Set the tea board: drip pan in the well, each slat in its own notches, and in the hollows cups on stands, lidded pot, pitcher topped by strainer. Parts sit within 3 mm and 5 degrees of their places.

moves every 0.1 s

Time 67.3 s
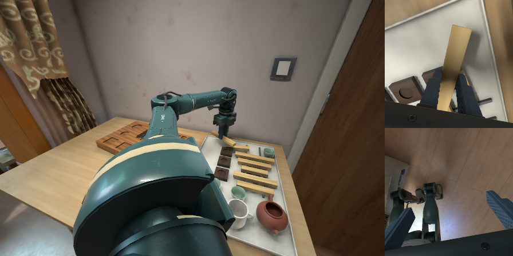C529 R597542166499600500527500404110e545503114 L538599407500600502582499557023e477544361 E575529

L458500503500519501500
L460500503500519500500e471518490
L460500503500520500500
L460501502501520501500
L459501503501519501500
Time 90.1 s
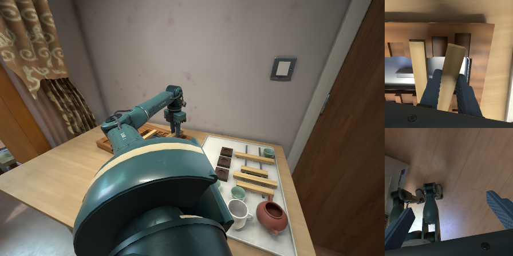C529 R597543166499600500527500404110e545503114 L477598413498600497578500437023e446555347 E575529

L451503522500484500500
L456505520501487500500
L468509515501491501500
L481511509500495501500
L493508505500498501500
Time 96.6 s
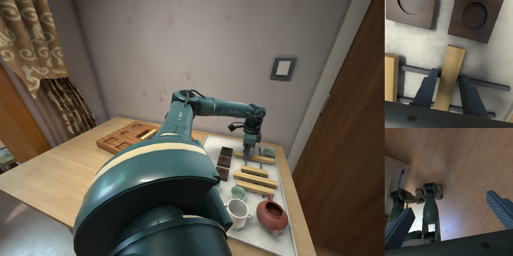C529 R597542166499600500527500404110e545503114 L565611385500600501534499594034e494541362 E575529

hold
hold
L500499500499500500479
hold
L500500500500500500500
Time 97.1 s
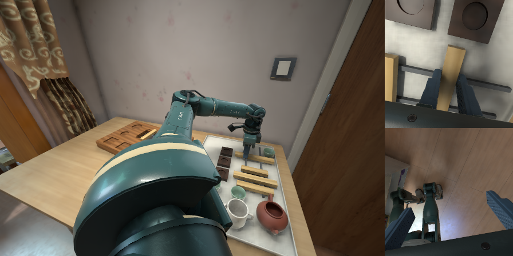C529 R597542166499600500527500404110e545503114 L565611385500600500534500594024e494541362 E575529

hold
L499499500
L500492500
L500484500
L500482500
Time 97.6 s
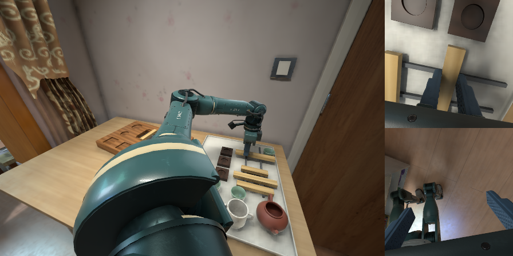C529 R597542166499600500527500404110e545503114 L564607385500600500534500594023e494540362 E575529

L499485500
L493488503500504500500
L484490505500509500500
L474493508499513500500
L469495510499517500500
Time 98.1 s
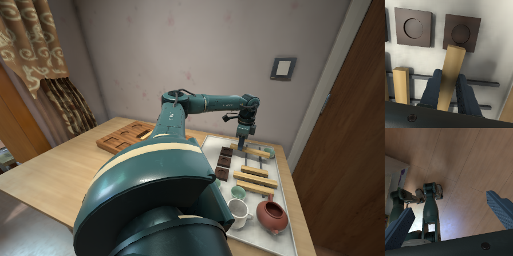C529 R597542166499600500527500404110e545503114 L558602388500600500545500590023e487541362 E575529

L468497510500519500500
L468497510500519500500
L469498510500519500500
L471498510500519500500
L472499509500519500500
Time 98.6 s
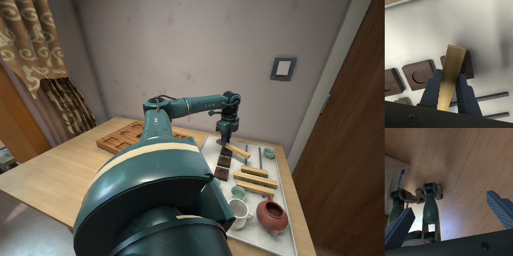C529 R597542166499600500527500404110e545503114 L540600394500600500575500566023e473546360 E575529

L472499509499519500500
L472499509499519500500
L472499509500520500500
L473499509500520500500
L472500509499519500500e485510493
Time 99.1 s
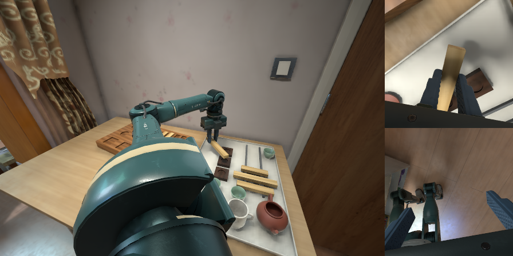C529 R597542166499600500527500404110e545503114 L525600399500600499594500534023e463550357 E575529

L473500509499519500500
L473500509500519500500
L472500509500519500500
L472500509500519500500
L471500509500519500500
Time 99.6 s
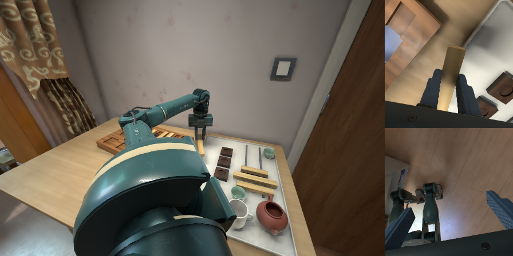C529 R597543166499600500527500404110e545503114 L510600404500600498600500499023e456554353 E575529

L470500510500520500500e490507494
L469501510500520500500
L469502510499519501500
L468503511500518501500
L468503511500518500500
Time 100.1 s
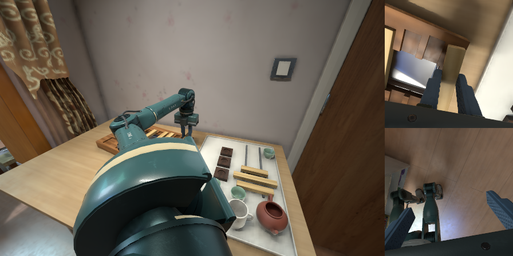C529 R597543166499600500527500404110e545503114 L494600409499600498595500468023e450556350 E575529

L473505508500514500500
L481506506500510500500e496504497
L490504503
L497501501500502501500
L500500500
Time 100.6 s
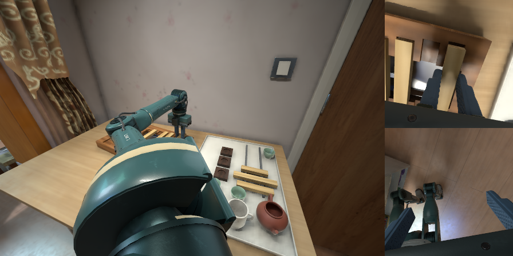C529 R597542166499600500527500404110e545503114 L486602412498600498588500453023e448557348 E575529

L501500500500500500500
hold
L501501500498500501500
L501503500497501502500
L501505500
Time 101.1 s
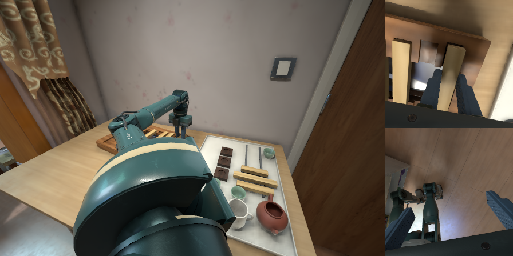C529 R597542166499600500527500404110e545503114 L486603412497600495588501452023e449556349 E575529

L499507501
L500505501
L501503502
L501501502501500499500
L500501500
